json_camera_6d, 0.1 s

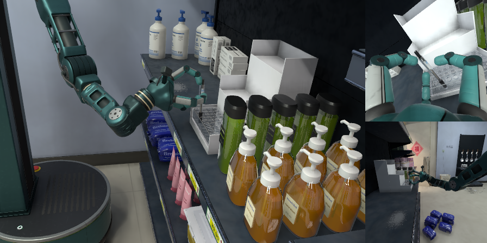R 59 -82 919, 97 -5 24, 6 100 -4, 38, tips 0 -28 136, 24 14 136, -24 14 136. Camera 1216, 7 -89 -45
{"arm": {"position": [0.059, -0.082, 0.919], "rotation": [0.240, -0.051, -0.969, 0.062, 0.997, -0.038], "gripper": 0.038, "thumb": [0.000, -0.028, 0.136], "index": [0.024, 0.014, 0.136], "middle": [-0.024, 0.014, 0.136]}}

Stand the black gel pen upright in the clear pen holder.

{"arm": {"position": [0.044, -0.085, 0.914], "rotation": [0.240, -0.052, -0.969, 0.062, 0.997, -0.038], "gripper": 0.038, "thumb": [0.000, -0.027, 0.136], "index": [0.024, 0.014, 0.136], "middle": [-0.023, 0.014, 0.136]}}
